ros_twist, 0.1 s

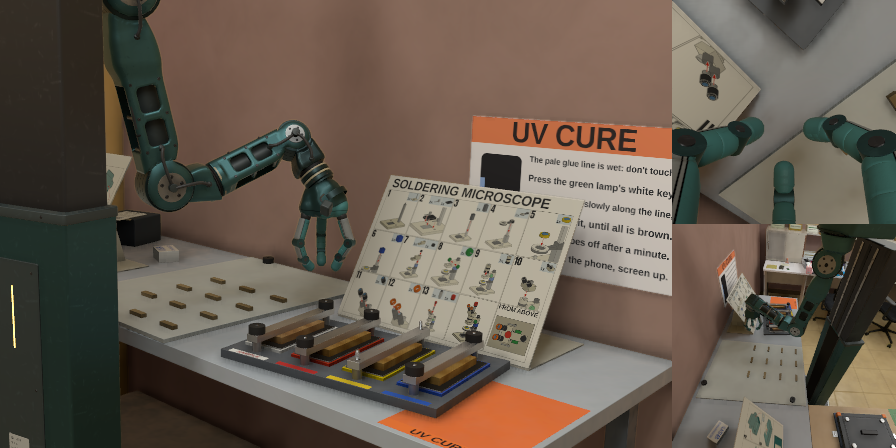R 356 -240 103, 0 -1 -100, -7 100 0, 39, tips 0 -28 153, 24 14 153, -24 14 152. Base. Camera -1015 -1041 467, 86 48 -18, 49 -87 2

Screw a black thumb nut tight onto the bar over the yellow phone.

twist: {linear: {x: 0.046, y: 0.271, z: -0.004}, angular: {x: 0.00, y: 0.00, z: 0.74}}
gripper: {position: 0.039}
thumb: {thumb_x: 0.000, thumb_y: 0.000, thumb_z: 0.000}
index: {index_x: 0.000, index_y: 0.000, index_z: 0.000}
middle: {middle_x: 0.000, middle_y: 0.000, middle_z: 0.000}
cmd_vel: {linear: {x: 0.000, y: 0.000}, angular: {z: 0.00}}
